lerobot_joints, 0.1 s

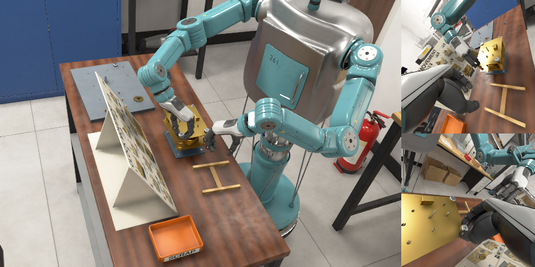R joints 83 9 -72 40 110 -82 -80, 567 -43 972, -1 6 -100, -28 96 6, 13, tips 15 32 125, 24 60 126, 6 59 126. L joints 66 25 -38 84 71 -87 -26, 559 123 1031, 0 0 -100, -42 91 0, 33, tips 16 -23 124, 21 -71 126, 4 -71 126. Torso joints 329. Base. Camera 1267 646 1892, -55 -48 -68, -73 67 12
{"right_j1.pos": 83.4, "right_j2.pos": 9.1, "right_j3.pos": -72.0, "right_j4.pos": 39.9, "right_j5.pos": 109.6, "right_j6.pos": -81.8, "right_j7.pos": -80.4, "right_grip.pos": 13, "right_thumb_x.pos": 15.2, "right_thumb_y.pos": 32.2, "right_thumb_z.pos": 124.6, "right_index_x.pos": 23.7, "right_index_y.pos": 60.2, "right_index_z.pos": 125.6, "right_middle_x.pos": 6.2, "right_middle_y.pos": 59.4, "right_middle_z.pos": 125.9, "left_j1.pos": 65.5, "left_j2.pos": 24.9, "left_j3.pos": -37.7, "left_j4.pos": 83.6, "left_j5.pos": 70.8, "left_j6.pos": -86.7, "left_j7.pos": -25.5, "left_grip.pos": 35, "left_thumb_x.pos": 15.6, "left_thumb_y.pos": -22.7, "left_thumb_z.pos": 124.4, "left_index_x.pos": 20.9, "left_index_y.pos": -71.0, "left_index_z.pos": 125.7, "left_middle_x.pos": 4.2, "left_middle_y.pos": -71.1, "left_middle_z.pos": 125.5, "t1.pos": 328.6, "forward.pos": 0.0, "left.pos": 0.0, "turn_left.pos": 0.0}

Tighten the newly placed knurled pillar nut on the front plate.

{"right_j1.pos": 83.5, "right_j2.pos": 9.2, "right_j3.pos": -72.2, "right_j4.pos": 40.2, "right_j5.pos": 109.3, "right_j6.pos": -81.6, "right_j7.pos": -80.0, "right_grip.pos": 0, "right_thumb_x.pos": 16.2, "right_thumb_y.pos": 46.2, "right_thumb_z.pos": 120.6, "right_index_x.pos": 22.7, "right_index_y.pos": 55.2, "right_index_z.pos": 123.6, "right_middle_x.pos": 6.2, "right_middle_y.pos": 53.4, "right_middle_z.pos": 122.9, "left_j1.pos": 65.5, "left_j2.pos": 24.9, "left_j3.pos": -37.7, "left_j4.pos": 83.7, "left_j5.pos": 70.8, "left_j6.pos": -86.7, "left_j7.pos": -25.5, "left_grip.pos": 35, "left_thumb_x.pos": 15.4, "left_thumb_y.pos": -21.9, "left_thumb_z.pos": 124.6, "left_index_x.pos": 20.9, "left_index_y.pos": -71.1, "left_index_z.pos": 125.9, "left_middle_x.pos": 4.2, "left_middle_y.pos": -71.3, "left_middle_z.pos": 125.6, "t1.pos": 328.6, "forward.pos": 0.0, "left.pos": 0.0, "turn_left.pos": 0.0}
